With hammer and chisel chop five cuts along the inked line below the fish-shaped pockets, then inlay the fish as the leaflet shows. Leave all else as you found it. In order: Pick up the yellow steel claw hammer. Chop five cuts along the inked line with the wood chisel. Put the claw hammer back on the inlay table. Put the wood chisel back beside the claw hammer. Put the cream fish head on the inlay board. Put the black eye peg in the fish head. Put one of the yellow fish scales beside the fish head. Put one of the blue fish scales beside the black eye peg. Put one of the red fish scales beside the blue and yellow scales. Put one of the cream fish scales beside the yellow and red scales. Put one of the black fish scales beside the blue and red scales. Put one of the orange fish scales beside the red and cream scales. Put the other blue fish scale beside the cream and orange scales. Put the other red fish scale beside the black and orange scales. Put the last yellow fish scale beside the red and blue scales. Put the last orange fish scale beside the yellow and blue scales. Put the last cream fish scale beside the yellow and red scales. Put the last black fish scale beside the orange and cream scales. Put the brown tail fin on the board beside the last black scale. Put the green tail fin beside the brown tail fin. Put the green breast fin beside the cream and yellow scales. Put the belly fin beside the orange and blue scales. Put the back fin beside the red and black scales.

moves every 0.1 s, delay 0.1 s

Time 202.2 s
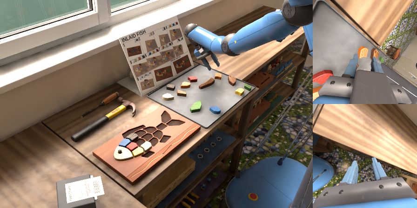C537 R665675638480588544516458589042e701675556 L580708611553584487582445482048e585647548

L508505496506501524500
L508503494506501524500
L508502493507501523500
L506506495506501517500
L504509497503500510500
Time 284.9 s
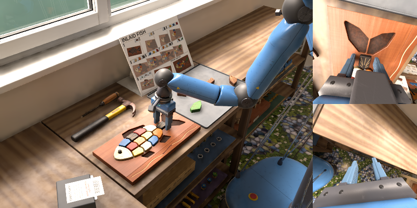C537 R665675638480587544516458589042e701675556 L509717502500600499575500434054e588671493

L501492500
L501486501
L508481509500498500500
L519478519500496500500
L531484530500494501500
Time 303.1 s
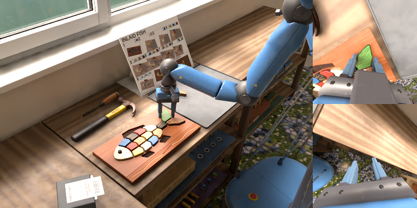C537 R666675638480587544516458589042e701675556 L514716516498600490599503512047e590671498

L511480507500498500500
L523479514501496500500
L537485522502494502500
L548492529503493504500
L553497532504492503500
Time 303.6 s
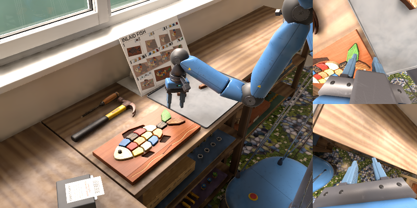C537 R665675638481587544516458589042e701675556 L526707524495600492598506519047e596673498

L554500533505491502500
L553501533505491501500
L553501532504492499500
L554500532504492498500
L555500533504491498500
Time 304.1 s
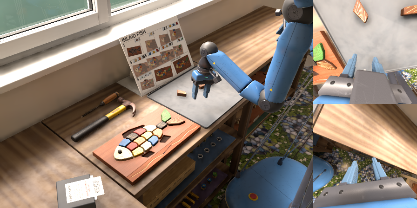C537 R666675638480587544516458589042e701675556 L555707542493600499594507534047e612675492

L555500533504491497500
L554501532503492497500
L554501532503492497500
L555500533503491496500
L555500533502491496500
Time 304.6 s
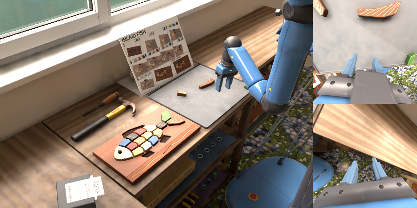C537 R666675638480587544516458589042e701675556 L585707560496600503587502550047e615675489

L554500532501492497500
L554502532500492497500
L553505531499491497500
L543513525498493498500
L531519517497495499500
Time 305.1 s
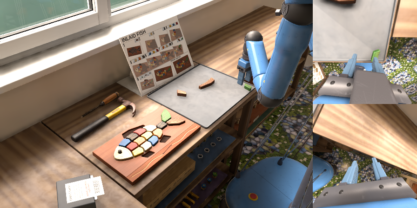C537 R666675638480587544516458589042e701675556 L613709578499600502578499563047e615675499

L516514509
hold
hold
L500500500
L501501500
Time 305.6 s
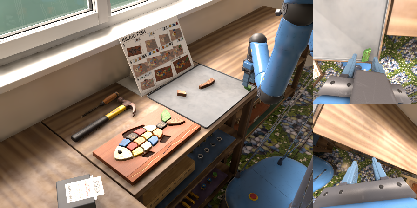C537 R665675638480587544516458589042e701675556 L619713581500600500576500566047e616674504

L501506502500503499500
L502510503500505499500
L501510502500504500500
L500509500
L500505500
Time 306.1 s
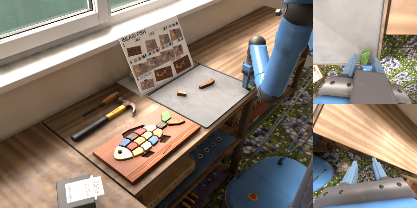C537 R666675638480587544516458589042e701675556 L620717582500600500579500561047e616674504

hold
hold
L500499500500500500494
hold
L500500500
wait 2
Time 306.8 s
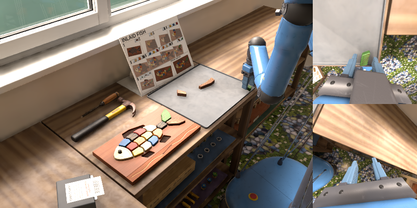C537 R666675638480587544516458589042e701675556 L620718582500600500579500561041e616674504

L500500500500500500494
hold
L500499500500500500494
hold
L500500499500500500494
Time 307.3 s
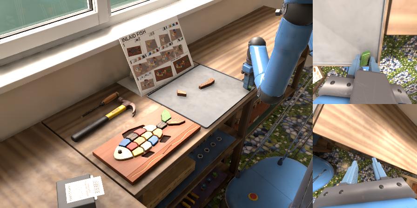C537 R666675638480587544516458589042e701675556 L620718582500600500579500561029e616674504

hold
L500500500500500500494
hold
hold
L500500500500500500494
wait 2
L500499500500500500515
hold
L500500500
hold
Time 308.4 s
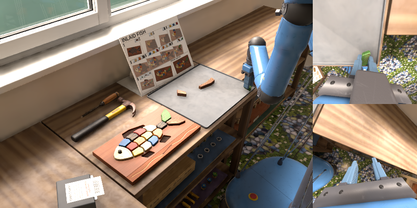C537 R666675638480587544516458589042e701675556 L620718582500600500579500561020e616674504

hold
hold
hold
hold
L500496500
L500491500
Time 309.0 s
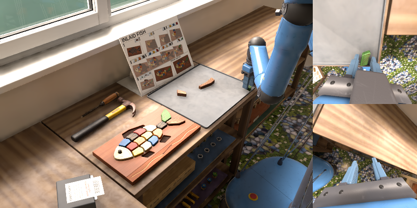C537 R666675638480587544516458589042e701675556 L620718582500600500579500561035e616674504

L500488500
L500488500
L500491500
hold
hold
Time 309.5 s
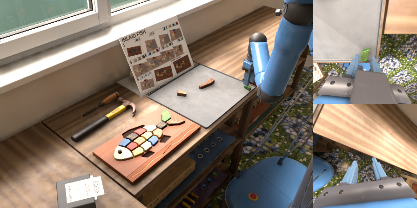C537 R666675638480587544516458589042e701675556 L620713582500600500579500561035e616674505

hold
hold
L500501500
L500502500
hold
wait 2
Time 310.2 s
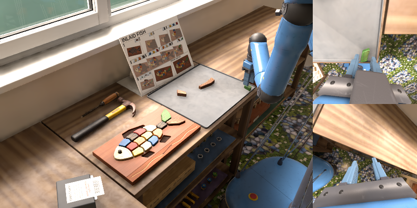C537 R666675638480587544516458589042e701675556 L619713582500600500579500561035e616674505

L500505500
L500510500501500501500
L500511500
L500509500500500500500
hold
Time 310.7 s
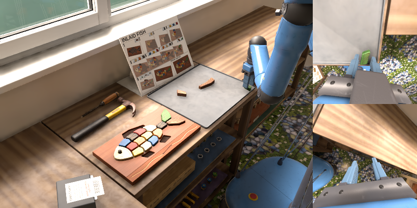C537 R666675638480587544516458589042e701675556 L620717582500600500579500561035e616674503

hold
hold
L500500499500500500494
hold
L500500500
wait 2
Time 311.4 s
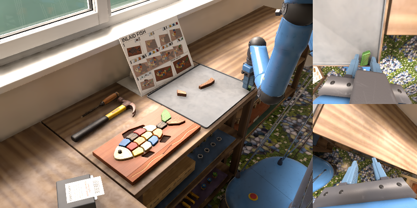C537 R666675638480587544516458589042e701675556 L619718582500600500579500561030e616674503

L500500500500500500494
hold
L500499500500500500494
hold
L500500500500500500494
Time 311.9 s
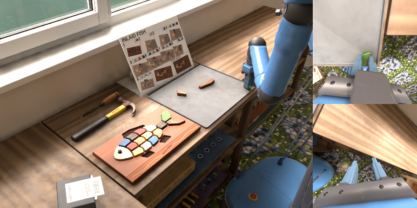C537 R666675638480587544516458589042e701675556 L619718582500600500579500561021e616674503

hold
hold
hold
L500499500500500500515
hold
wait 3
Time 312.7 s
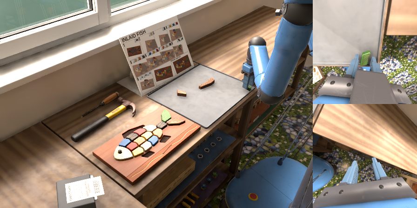C537 R666675638480587544516458589042e701675556 L619718582500600500579500561035e616674503

hold
L500497499
L500492499
L500488500
L500487501
L500491500
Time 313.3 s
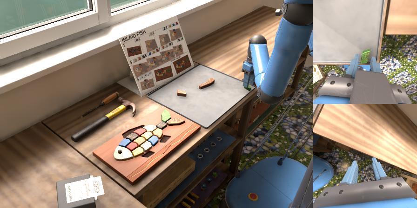C537 R666675638480587544516458589042e701675556 L619715582500600500579500561035e616674504

hold
hold
hold
L500501500
L500502501
hold
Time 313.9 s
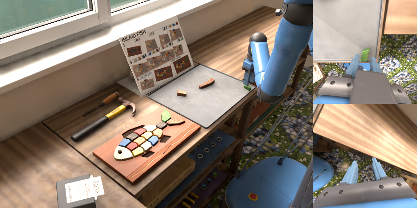C537 R666675638480587544516458589042e701675556 L619713582500600500579500561035e616674505

hold
hold
L500506499
L500511498500501499500
L500511499
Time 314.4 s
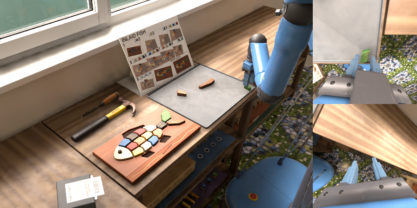C537 R666675638480587544516458589042e701675556 L619715582500600500579500561035e616674504

L500509500
L501505500
hold
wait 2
L500500500500500500494
hold
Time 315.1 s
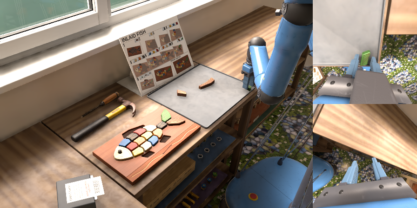C537 R666675638480587544516458589042e701675556 L620718582501600500580499561035e616674503

hold
hold
hold
L500499500500500500494
hold
L500500500500500500494
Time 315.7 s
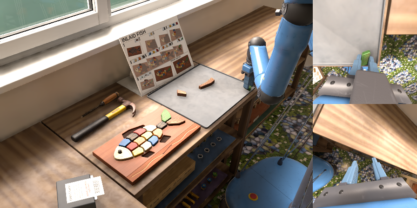C537 R666675638480587544516458589042e701675556 L620718582501600500580499561023e616674503

hold
L500500500500500500494
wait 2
L500488500
L498476498500499500500
L487474491502496500500
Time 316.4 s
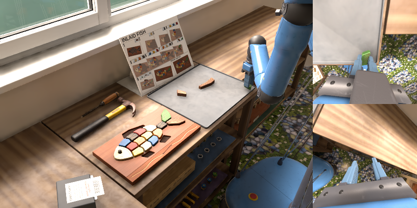C537 R666675638480587544516458589042e701675556 L619714582501600500579499561020e616674504

L475478482503492500500
L462486472503487501500
L452494464502484501500
L447499461501483501500
L447500460500483501500
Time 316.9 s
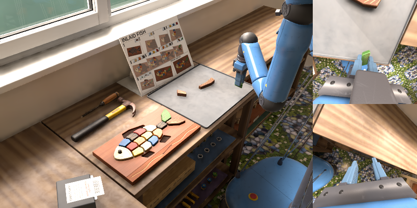C537 R665675638480587544516458589042e701675556 L601706568500600505565496576020e615675493

L447501460499483501500
L447501460499482501500
L448500459499482502500
L448500458499482502500
L449501458499482501500
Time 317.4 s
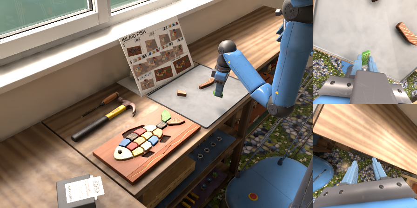C537 R666675638480587544516458589042e701675556 L572706545498600505536496593020e619675483

L450501457499482501500
L450500455498482502500
L451500454498482501500
L452500453499482501500
L453500452499481501500
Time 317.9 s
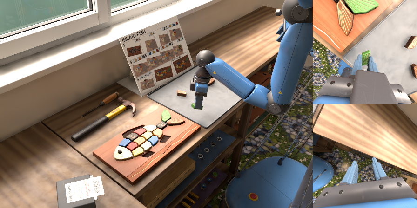C537 R666675638480587544516458589042e701675556 L546706521496600503503497600020e617675488

L455500451498481500500
L456500451499482499500
L457500450499482499500
L458500448499481498500
L459500448499481498500
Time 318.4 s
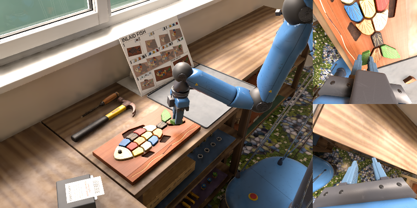C537 R666675638480587544516458589042e701675556 L522706494497600502468498595020e601674490

L459500448499481498500
L459501448499481499500
L459502450499482500500
L466509457500485500500
L474514467500488500500
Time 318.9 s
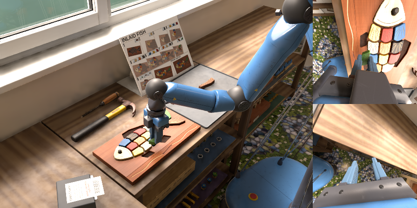C537 R665675638480587544516458589042e701675556 L500707466500600501438499578020e578667482

L486510482499493501500
L495503494
hold
hold
hold
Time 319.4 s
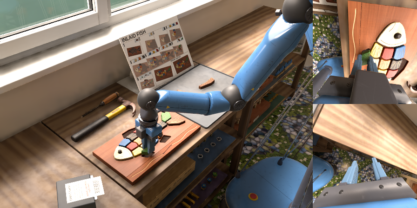C537 R666675638480587544516458589042e701675556 L495711459500600501431499573020e572664478

hold
hold
L499500501
hold
hold
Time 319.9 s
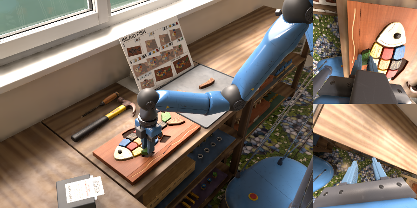C537 R665675638480587544516458589042e701675556 L495711459500600501432499573020e572664478

hold
L501503499
L502505499
L502506499
L501505500
L500504500
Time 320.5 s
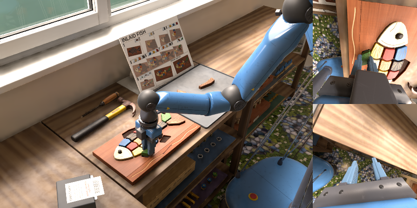C537 R666675638480587544516458589042e701675556 L496713459500600501432499573020e573664478

L499503500
L500502500
hold
L500500500
hold
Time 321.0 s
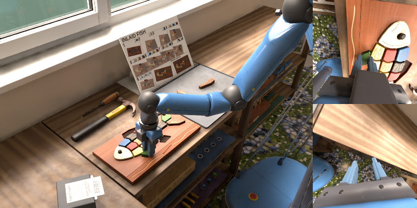C537 R666675638480587544516458589042e701675556 L496715459500600501432499573020e573664478

L500500500500500500537
hold
hold
hold
hold
hold
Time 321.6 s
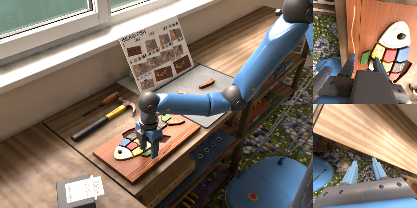C537 R666675638480587544516458589042e701675556 L496715459500600501432499573057e573664478

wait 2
L500497500
L500493502500499500500
L504485513500496500500
L510480527500493499500
L516485543500490500500
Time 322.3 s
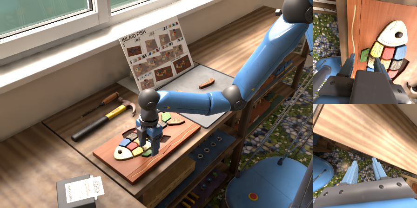C537 R665675638480587544516458589042e701675556 L496711462500600501430499571057e574665479

L521493555500487500500
L523498560500485499500
L522500561501485499500
L522500560501486500500
L522500560500485500500
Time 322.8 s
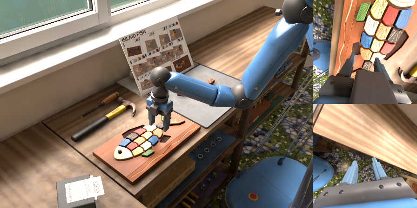C537 R666675638480587544516458589042e701675556 L507707491500600500415500552057e584670490

L523500561500485499500
L523501561501485499500
L522501561501485500500
L522501561501485500500
L522500560501485500500
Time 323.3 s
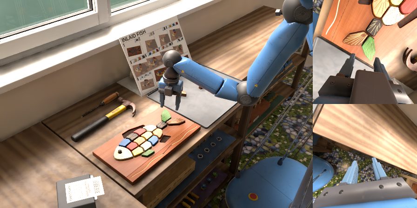C537 R666675638480587544516458589042e701675556 L519707524500600500403500526057e591671498

L522500561501485500500
L522502561501485500500
L521504559501486499500
L517513549500489499500
L512520535500492500500
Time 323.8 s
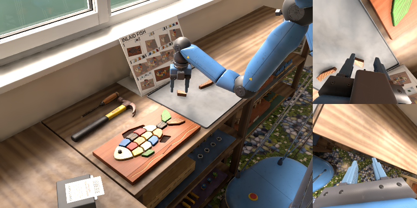C537 R666675638480587544516458589042e701675556 L530708557500600500400500498057e591670509

L507515518501495500500
hold
hold
hold
L499506502
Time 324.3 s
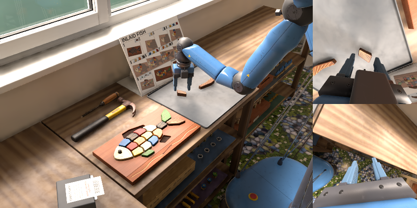C537 R666675638480587544516458589042e701675556 L534713567500600500401500490057e591669512

L499512503
L499512502
L500509500
hold
L500501499
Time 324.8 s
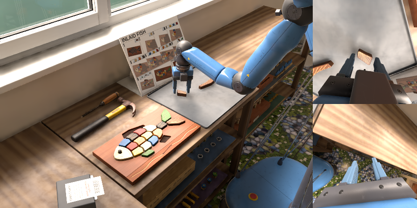C537 R665675638480587544516458589042e701675556 L533718567500600500400500490057e591669513

L500500500
hold
hold
hold
L500499500
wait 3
L501499500500500500494
hold
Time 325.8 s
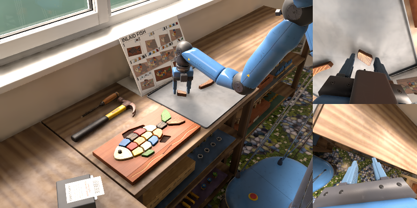C537 R666675638480587544516458589042e701675556 L533718567500600500400500490057e591669512

L500500500
hold
L500500500500500500494
hold
L500500500500500500494
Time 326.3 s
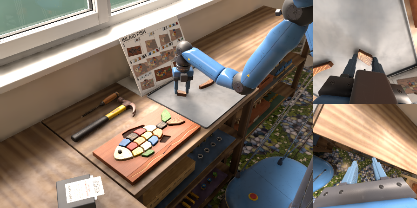C537 R666675638480587544516458589042e701675556 L533718567500600500400500490045e591669512

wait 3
L500499499500500500494
hold
L500500500
hold
hold
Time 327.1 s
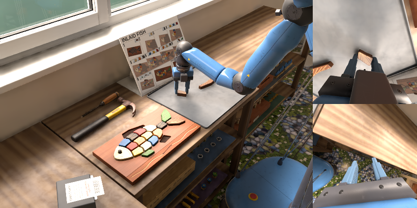C537 R666675638480587544516458589042e701675556 L533718567500600500400500490043e591669512

L500487500
L500476498500501500500
L497474487500508500500
L494477473500516500500
L490485459500523500500
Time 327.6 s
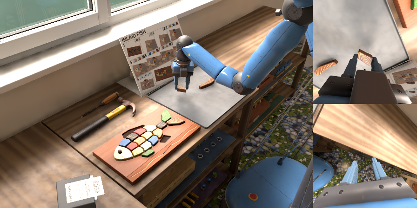C537 R666675638480587544516458589042e701675556 L532709563500600501400500499043e591669512

L487493450500529500500
L486498446499532500500
L487500445499532501500
L486501445500532501500
L486501445499532501500
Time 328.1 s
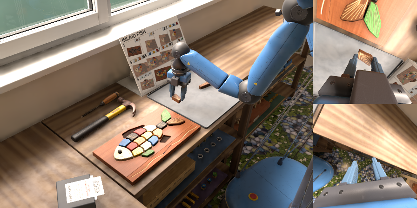C537 R665675638480587544516458589042e701675556 L526706535499600501415499553043e594672501

L486500445498532502500
L486500445499533501500
L486500445499533500500
L486501445498532500500
L487502445498532500500
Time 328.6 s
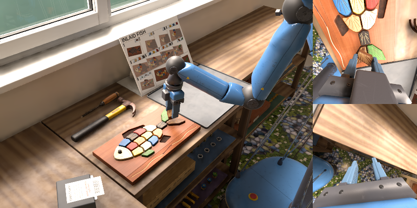C537 R666675638480587544516458589042e701675556 L518706505499600502462498592043e594673493

L487504446498531499500
L489510454499526499500
L491515465499520499500
L495511481499512500500
L498504494
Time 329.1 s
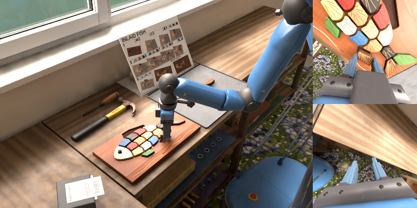C537 R665675638480587544516458589042e701675556 L513711481501600501509499600043e590672487

hold
hold
L500504500
L500508500
L500509500
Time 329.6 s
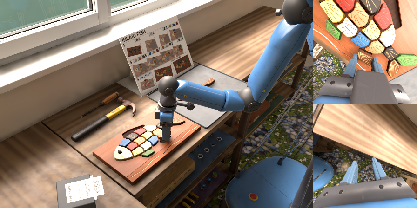C537 R666675638480587544516458589042e701675556 L513713481501600500511500599043e590672487

L500508500
L501506500
L501506500
hold
L499501500
